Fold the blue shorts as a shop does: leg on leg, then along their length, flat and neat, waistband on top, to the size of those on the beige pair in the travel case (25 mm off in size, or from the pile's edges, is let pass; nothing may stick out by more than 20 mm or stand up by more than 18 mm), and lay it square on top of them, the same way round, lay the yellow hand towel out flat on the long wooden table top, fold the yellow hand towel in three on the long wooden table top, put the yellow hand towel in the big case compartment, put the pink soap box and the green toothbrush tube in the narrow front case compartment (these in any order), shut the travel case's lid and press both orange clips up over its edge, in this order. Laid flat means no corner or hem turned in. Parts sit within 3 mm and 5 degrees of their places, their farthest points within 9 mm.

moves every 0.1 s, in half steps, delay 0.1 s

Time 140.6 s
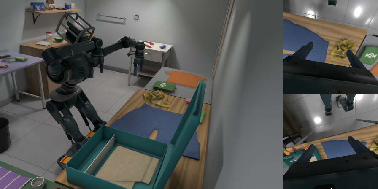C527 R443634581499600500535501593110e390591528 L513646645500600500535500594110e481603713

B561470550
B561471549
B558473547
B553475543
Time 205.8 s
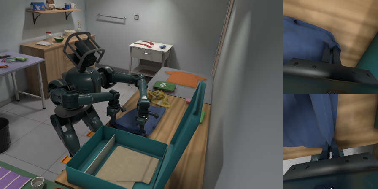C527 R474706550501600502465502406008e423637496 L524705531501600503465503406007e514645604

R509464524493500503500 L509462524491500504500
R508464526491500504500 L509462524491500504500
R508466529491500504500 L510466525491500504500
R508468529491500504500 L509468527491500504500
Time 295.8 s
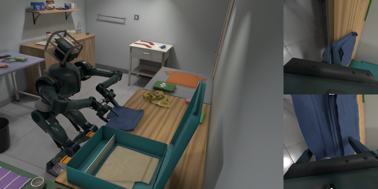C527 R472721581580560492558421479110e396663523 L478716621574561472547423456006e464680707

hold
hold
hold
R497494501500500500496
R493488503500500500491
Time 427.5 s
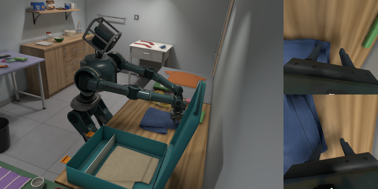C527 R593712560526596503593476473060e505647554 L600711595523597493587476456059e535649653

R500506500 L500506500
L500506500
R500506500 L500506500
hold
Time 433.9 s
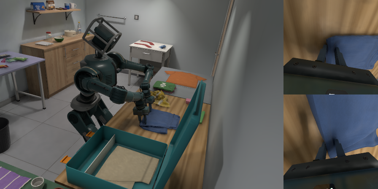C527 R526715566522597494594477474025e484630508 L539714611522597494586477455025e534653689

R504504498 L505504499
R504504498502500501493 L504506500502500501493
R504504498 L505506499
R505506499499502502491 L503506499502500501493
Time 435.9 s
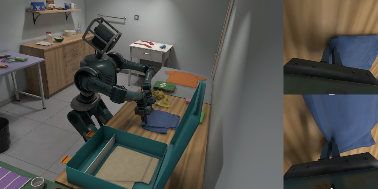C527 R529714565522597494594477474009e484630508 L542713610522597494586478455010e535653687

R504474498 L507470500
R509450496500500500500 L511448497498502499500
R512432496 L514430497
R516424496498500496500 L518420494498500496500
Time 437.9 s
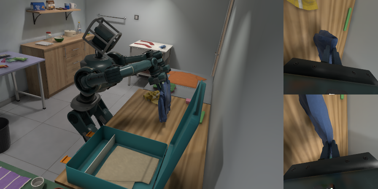C527 R553645557544589487586454477008e476602510 L566644601544589487578455457008e536619679

R499426467498500487500e469474490 L500426469498498487500
R495430462497498489500 L494432464497498489500
R491434457496498491500 L490436459498500492500
R486440449497500493500 L485440451498500492500
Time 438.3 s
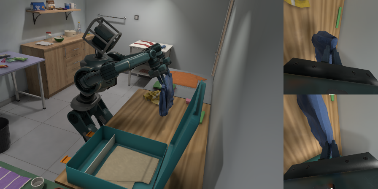C527 R553630550552585486582447478008e470597508 L565628595552584486574448458008e534611672

R482446445497500493500 L481444446498498492500
R482456449499500495500 L480456453
R483468462499500495500 L484468465499500495500
R491484480 L493484481
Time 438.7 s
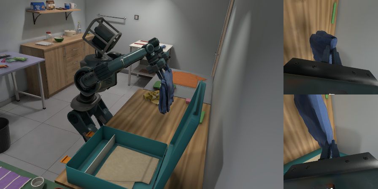C527 R550618539555582486579443479008e463596504 L562617585556582485572444460008e530604661

hold
hold
hold
L500500500
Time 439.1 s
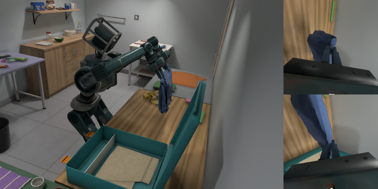C527 R549616537556581485579442479008e461596503 L561615582557581485571443460008e529602659

hold
hold
hold
hold
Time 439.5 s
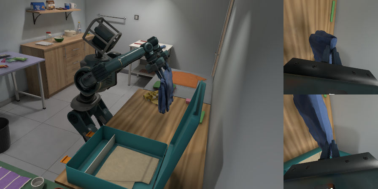C527 R549617537556581485579442479008e461596503 L561615582557581485571442460008e529602659

hold
hold
hold
hold
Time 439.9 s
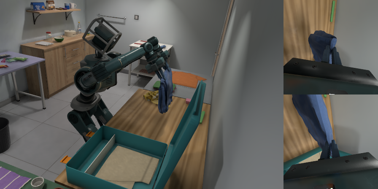C527 R549617537556581485579442479008e461596503 L561615582557581485571443460008e529602659

hold
hold
hold
hold
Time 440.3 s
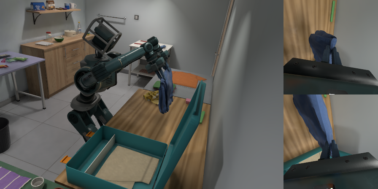C527 R549617537556581485579442479008e461596503 L561615582557581485571443460008e529602659

hold
hold
hold
hold
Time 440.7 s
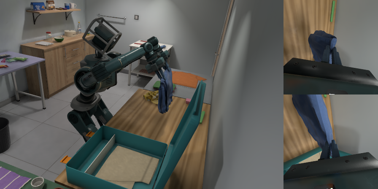C527 R549617537556581485579442479008e461596503 L561615582557581485571443460008e529602659

hold
hold
hold
hold
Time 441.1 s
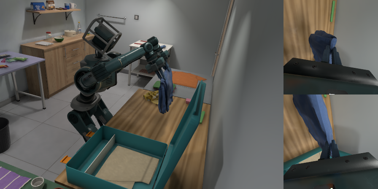C527 R549617537556581485579442479008e461596503 L561615582557581485571442460008e529602659

hold
hold
hold
hold
hold
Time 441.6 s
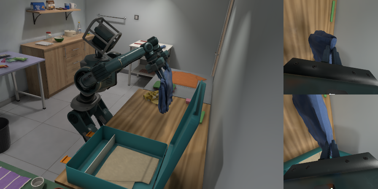C527 R549617537556581485579442479008e461596503 L561615582557581485571443460008e529602659

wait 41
B500498500
B500495500
B499492499
B499488498
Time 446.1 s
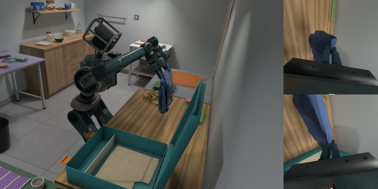C527 R549617536556581485579442479008e461596502 L561615581557581485571442460008e529602658

B499485498
B499482498
B498479498
B498476498
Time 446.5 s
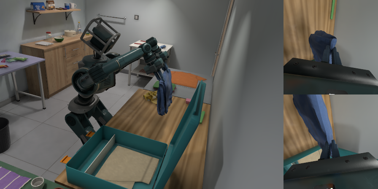C527 R546617530556581485579442479008e458596496 L558615575557581484571443459008e527602652

B498474498
B498471497
B498469497
B498467496
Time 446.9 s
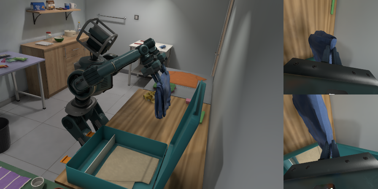C527 R542617519556581484578442478008e453596486 L554615564556581484571443459008e524602641

B498465496
B497463496
B497462497
B497461496
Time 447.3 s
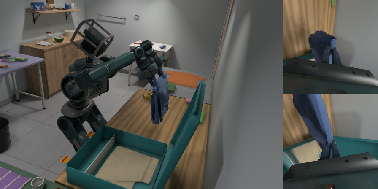C527 R536617504556581484578442478008e447596472 L549615549556581483570443458008e519602627

B497460496
B497459496
B497459496
B497459496
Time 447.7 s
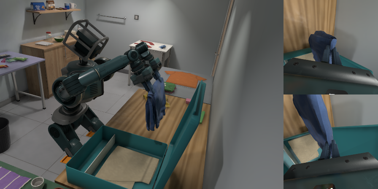C527 R528617488556581483578442477008e439597457 L542615532556581483570443457008e513602610

B497459496
B497459496
B497460496
B497462496
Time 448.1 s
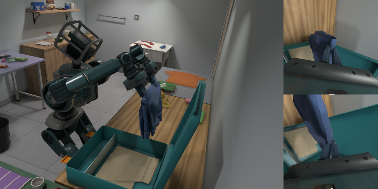C527 R520617470556581483578442476008e431597440 L534615515556581482569443456008e506602593

R500498500 B497463496
B498465496
B498467496
B498469497
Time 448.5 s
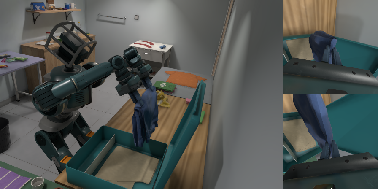C527 R514617457555581482577442475008e424596426 L528615501556581482569442456008e501602577

B498470497
B498473497
B498476497
B498479498
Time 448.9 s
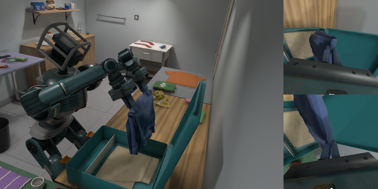C527 R507617442555581482577442474008e417596414 L522615486556581481568443455008e496602565

B499481499
B499484499
B499488499
B499492499
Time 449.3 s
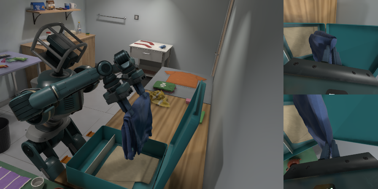C527 R503617434555581481577442474008e414596407 L519615478555581481568443455008e493602557

B500495499
hold
hold
hold
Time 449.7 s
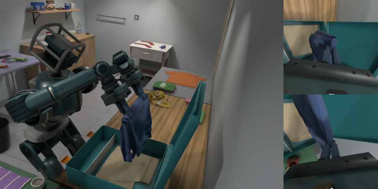C527 R502617432555581481577442474008e412596404 L517615476555581481568443454008e492602555

hold
hold
hold
hold
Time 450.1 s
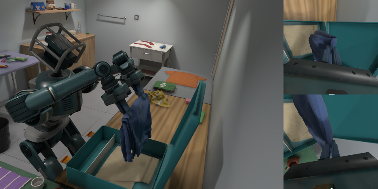C527 R502617432555581481577442474008e412596404 L518615476555581480568442454008e492602555

hold
hold
hold
hold
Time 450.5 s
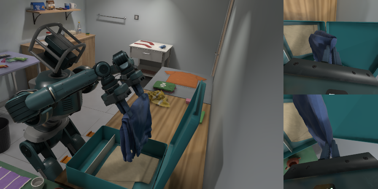C527 R502617432555581481577442474008e412596404 L518615476555581480568442454008e492602555

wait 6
R510504495499500502500 L510506495502500501500
R522512490501500503500 L522512490501500503500
R537522485501500505500 L535524484501498505500
R544528482503498507500 L541530483503498507500
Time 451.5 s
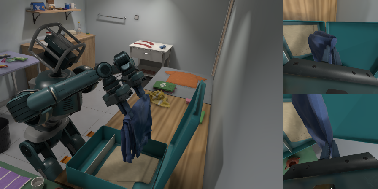C527 R504618431554582481578443473008e414597405 L520616475554582481569443454008e492603554

R542534481503498507500 L542536481505498508500
R538540483502500508500 L538542483504500509500
R533546488501500510500 L533546488503500511500
R531550491503500511500 L530550490504500512500
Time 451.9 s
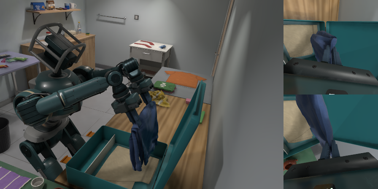C527 R513625427549586483581448473008e421600407 L528624471549585484573449454008e492607549

R530552490505500510500 L528552489505500510500
R528554489505500510500 L528554489504500509500
R531552488504500509500 L530552490504500509500
R532550489501500510500 L532552489504500509500
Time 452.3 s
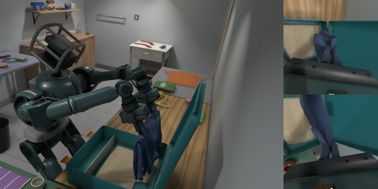C527 R519636425542590486585456472008e427604409 L534635469542590486577457452008e493612544

R531550488502500508500 L531552488502500508500
R528552489502500508500 L530552490502500508500
R524554491502500508500 L524552491502500508500
R518554494502500508500 L519552493503500507500
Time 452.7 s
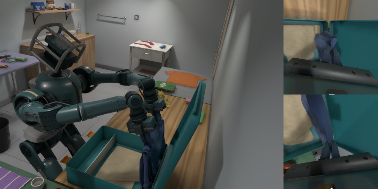C527 R526647423536593488588462471008e434609412 L541646466536593488579463452008e492617539

R512546496501500505500 L512546496503500507500
R507534497502500504500 L508534498
R503518499 L503518499
R500504500
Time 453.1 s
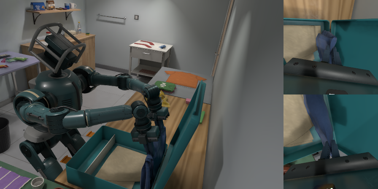C527 R529657421531594489590467470008e438614414 L544656465531595490581468451008e491622535

L499498502
hold
hold
hold
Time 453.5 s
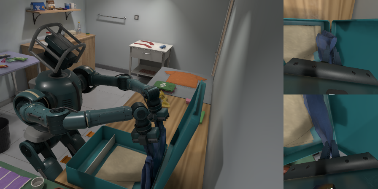C527 R529657421531595490590467470008e438614414 L544657465531594490581468451008e491622535

hold
hold
hold
hold
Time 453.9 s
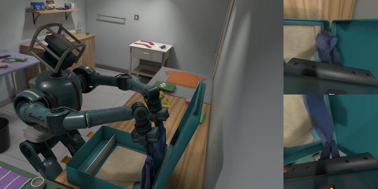C527 R529657421531595490590467470008e438614414 L544657465531594490581468451008e491622535

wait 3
R501510503 L501510503
R501522505 L500522504
R499536506499500497500 L498536508498500499500
R493538507e488506485 L492540509499500497500
